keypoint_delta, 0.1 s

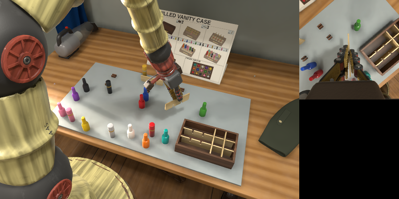R 107 663 655, 31 93 19, 52 0 -86, 3. Base. Camera 820, -1 72 69, 100 1 0

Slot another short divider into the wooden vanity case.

R528499462491500505491500516 B500500500
